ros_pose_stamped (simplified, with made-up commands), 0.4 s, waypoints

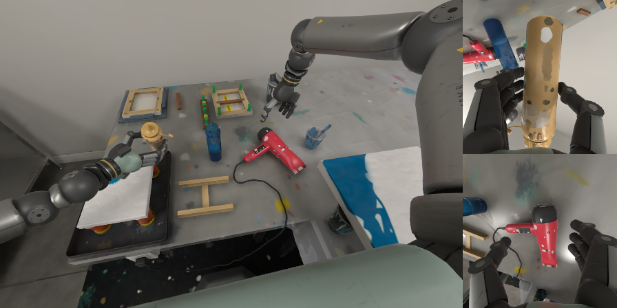R 673 -303 176, 5 16 -99, 36 -92 -14, 100, tips 0 -60 145, 23 58 147, 0 58 147, -23 58 147. L 582 153 210, 74 -63 -22, 66 64 40, 50, tips 0 36 145, 23 -31 146, 0 -32 146, -23 -29 147. Base. Camera 131 -14 646, 62 -12 -78, -19 -98 0
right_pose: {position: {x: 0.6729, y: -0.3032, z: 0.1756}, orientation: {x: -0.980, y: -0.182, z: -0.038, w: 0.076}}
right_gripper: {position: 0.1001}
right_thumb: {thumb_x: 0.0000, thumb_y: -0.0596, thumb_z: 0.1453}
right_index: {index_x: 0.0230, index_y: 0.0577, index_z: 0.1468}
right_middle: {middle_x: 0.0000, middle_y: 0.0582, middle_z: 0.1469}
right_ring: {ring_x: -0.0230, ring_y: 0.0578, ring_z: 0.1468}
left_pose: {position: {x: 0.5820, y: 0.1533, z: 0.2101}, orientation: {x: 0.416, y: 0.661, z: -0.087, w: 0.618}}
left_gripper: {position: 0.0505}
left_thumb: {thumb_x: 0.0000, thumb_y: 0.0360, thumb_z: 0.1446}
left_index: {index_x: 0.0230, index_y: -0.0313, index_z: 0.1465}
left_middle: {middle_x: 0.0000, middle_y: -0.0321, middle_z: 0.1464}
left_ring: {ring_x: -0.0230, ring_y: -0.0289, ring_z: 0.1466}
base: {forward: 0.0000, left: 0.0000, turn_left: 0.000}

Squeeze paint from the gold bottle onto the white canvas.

right_pose: {position: {x: 0.6728, y: -0.3034, z: 0.1756}, orientation: {x: -0.980, y: -0.182, z: -0.039, w: 0.076}}
right_gripper: {position: 0.1006}
right_thumb: {thumb_x: 0.0000, thumb_y: -0.0601, thumb_z: 0.1452}
right_index: {index_x: 0.0230, index_y: 0.0574, index_z: 0.1467}
right_middle: {middle_x: 0.0000, middle_y: 0.0586, middle_z: 0.1469}
right_ring: {ring_x: -0.0230, ring_y: 0.0581, ring_z: 0.1468}
left_pose: {position: {x: 0.5526, y: 0.2355, z: 0.2403}, orientation: {x: 0.528, y: 0.483, z: 0.000, w: 0.698}}
left_gripper: {position: 0.0354}
left_thumb: {thumb_x: 0.0000, thumb_y: 0.0273, thumb_z: 0.1430}
left_index: {index_x: 0.0230, index_y: -0.0255, index_z: 0.1455}
left_middle: {middle_x: 0.0000, middle_y: -0.0272, middle_z: 0.1454}
left_ring: {ring_x: -0.0230, ring_y: -0.0241, ring_z: 0.1457}
base: {forward: 0.0000, left: -0.0001, turn_left: 0.000}
